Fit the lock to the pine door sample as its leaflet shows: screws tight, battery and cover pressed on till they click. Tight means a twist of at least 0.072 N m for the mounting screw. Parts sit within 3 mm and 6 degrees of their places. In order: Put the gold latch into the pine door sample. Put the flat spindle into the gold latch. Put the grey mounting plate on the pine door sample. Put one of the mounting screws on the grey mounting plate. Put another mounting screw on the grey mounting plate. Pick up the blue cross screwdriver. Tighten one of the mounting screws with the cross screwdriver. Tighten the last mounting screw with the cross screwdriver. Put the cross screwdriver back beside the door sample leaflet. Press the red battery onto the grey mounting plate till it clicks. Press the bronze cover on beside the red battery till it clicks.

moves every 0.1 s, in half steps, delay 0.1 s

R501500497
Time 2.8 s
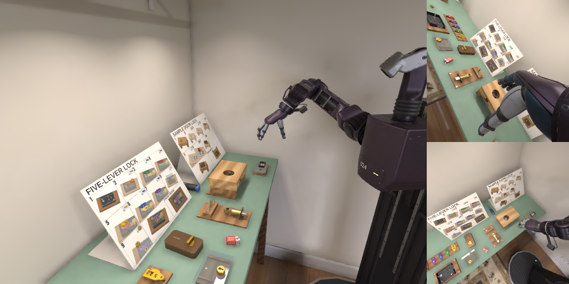C521 R556584483500600500400500493081t513490603i518589604m503590605r489590602l476588586e616545542

Rm500499500
Ri498500500m500484499r500491501l500498501
Ri496500500m500463488r500464495l502480506
Ri496500500m501454468r502447472l505455497
Rm502466464r502458456l506449473
Rm501486475r502482464l503470461
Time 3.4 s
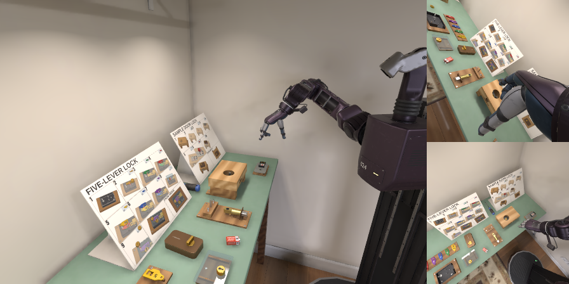C521 R556584483500600500400500493062t513490603i514588604m504540576r491536575l481541581e616545542

Rl501492470
Rm500499494l500500489
Rr500501496l501500496
R499496498
R499490498r500500498e501492502
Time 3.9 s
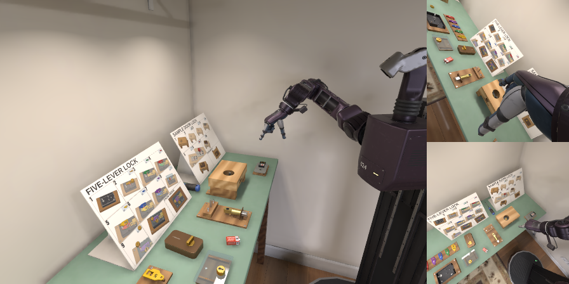C521 R556584483500600500400500493060t513489603i513588604m505536563r492534556l482533551e616545542

R501480497e501482502
R501472497e501474502
R501464497e503468501
R501454497e503460501
R501448497e502456499
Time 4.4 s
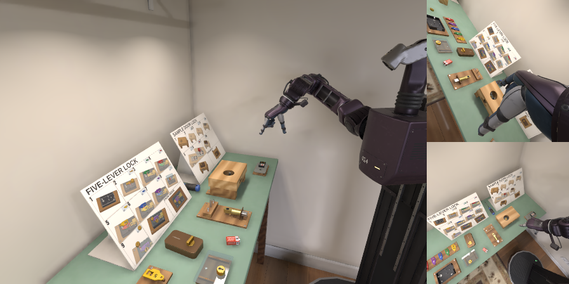C521 R556575483500600500400500493060t513489603i513588604m505536563r492533556l482533550e616537542

R501450497e500458500
R499452498e501458502
R499452498e501456502
R501454497e503454501
R501454497e503456501
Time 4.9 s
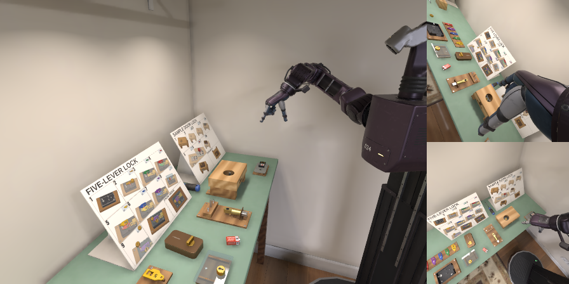C521 R556563483500600500400500493060t513489603i513588604m505536563r492533556l482533550e616525542

R501454497e500458500
R500454496e500458500
R500458496e501460502
R501458497e501460502
R499456498e501458502
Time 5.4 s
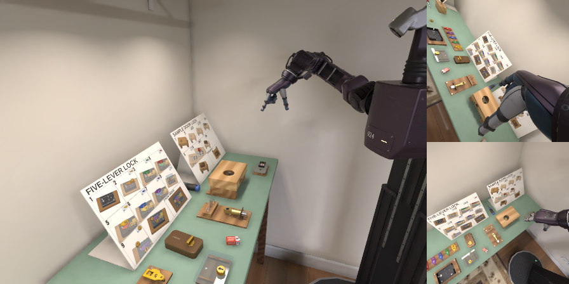C521 R556551483500600500400500493060t513489603i513588604m505536563r492533556l482533550e616513542

R501454497e503458501
R501456497e503460501
R501460497e501462502
R499456498e501458502
R501454497e501456502
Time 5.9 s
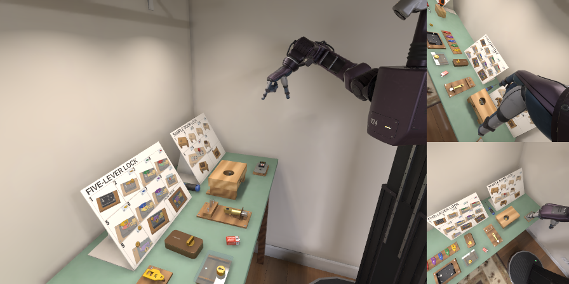C521 R556540483500600500400500493060t513489603i513588604m505536563r492533556l482533550e616502542

R501452497e503456501
R501456497e501458502
R501456497e501458502
R501454497e501458502
R498452496e501456502
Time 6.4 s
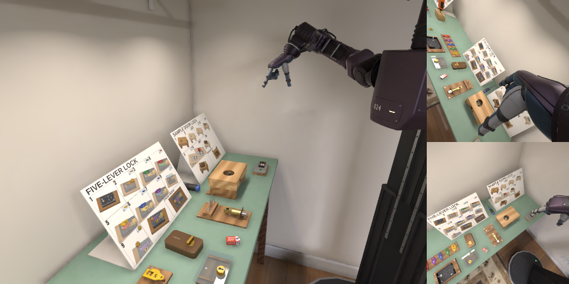C521 R556528483500600500400500493060t513489603i513588604m505536563r492533556l482533550e616490542

R498454496e501456502
R501460497e501458502
R501468497e502464504
R501478497e501476502
R501486497
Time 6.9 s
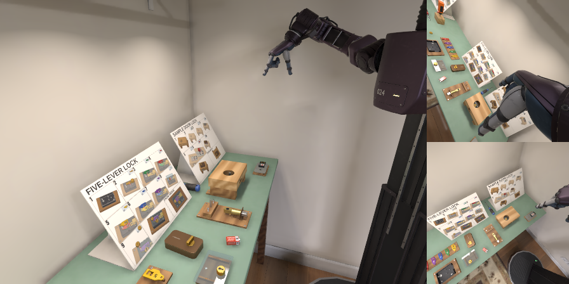C521 R556518483500600500400500493060t513489603i513588604m505536563r492533556l482533550e616479542

hold
hold
hold
hold
B503499500
B511496499
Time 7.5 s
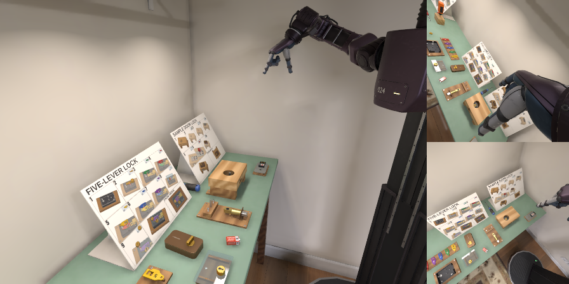C521 R556518483500600500400500493060t513489603i513588604m505536563r492533556l482533550e616479542

B522491498
B534486497
B544482497
B551479497
B556477496
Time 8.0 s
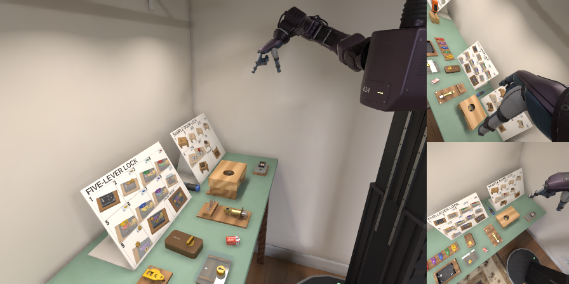C521 R540518489500600500400500494060t513489603i513588604m505536563r492533556l482533550e597479549

B559476495
B560475495
R498500496 B556477496
B551479497
B544482497
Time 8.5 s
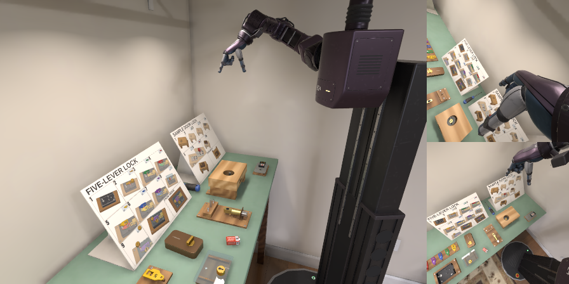C521 R508518502500600500400500495060t513489603i513588604m505536563r492533556l482533550e568479560

B534486497
B524491498
B511496499
hold
hold
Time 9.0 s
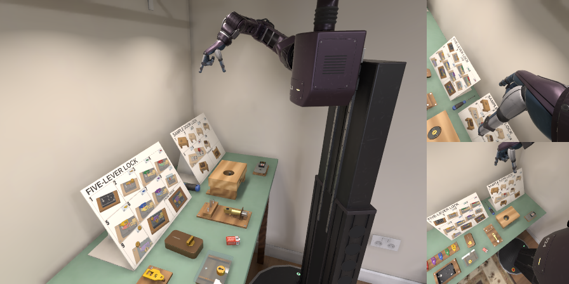C521 R495518507500600500400500496060t513489603i513588604m505536563r492533556l482533550e557479564

hold
hold
hold
hold
hold
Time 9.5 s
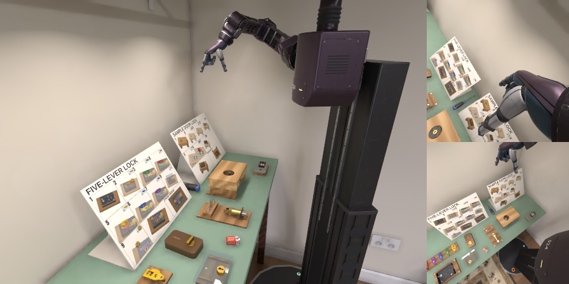C521 R496518507500600500400500496060t513489603i513588604m505536563r492533556l482533550e558479564

hold
hold
hold
R494518492500494500500t500508501i499492501
R490540487502490499500t500512501i499488501e485524505
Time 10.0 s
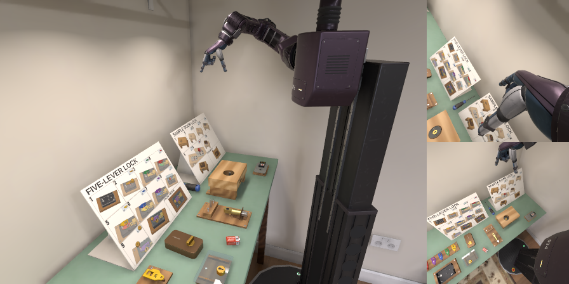C521 R496518507500600500400500496059t513490603i513587604m505536563r492533556l482533550e557479564

R485562480503484501500t500515501i500489500e477532503
R481576476503480501500t500512500i500494499e473534503
R478592470503474501500t500512500i500492499e465542500
R477600466503472501500t500502500i500499500e460548498
R474606465503470501500t501512499i501487499m500500498r500501499l500500499e455546491
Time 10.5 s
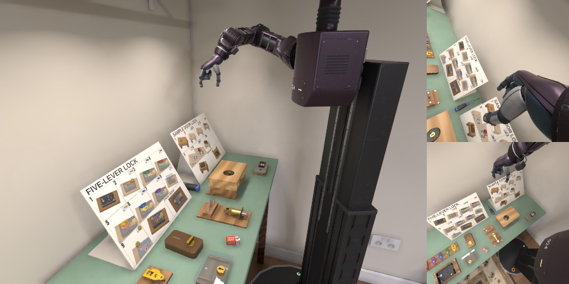C521 R491537502500600502402500478031t513510605i513570605m505536563r492533556l482533550e548489564

R476608465503470503500t500503500i500495500m500500499e452538484
R482608464503470503500t500503500i500495500e453540481
R490606461501472502500t500510498i501489498e454548479
R501606458501472502500t502525493i503474492m500500498r500500498l500500498
R513604455502472504500t499498500i499503500m500500501r500500501l500500501
